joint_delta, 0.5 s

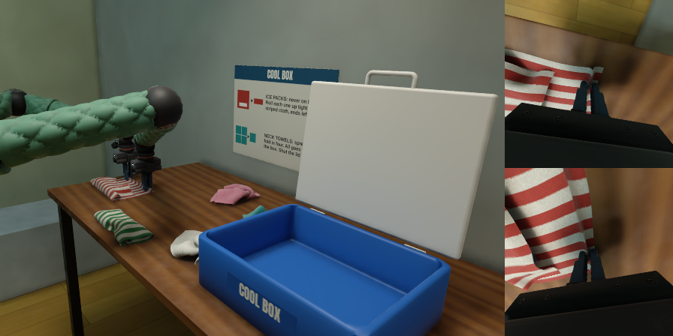R joints 106 28 -117 99 -79 69 -15, 787 -54 14, 0 0 -100, 99 -16 0, 8. L joints 97 36 -105 97 94 -78 -39, 814 124 14, 0 0 -100, 99 -16 0, 8. Torso joints 533. Camera -76 -1317 525, 74 61 -27, 64 -77 3

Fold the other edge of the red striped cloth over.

R499501499507498498506497 L499504499509496501506497
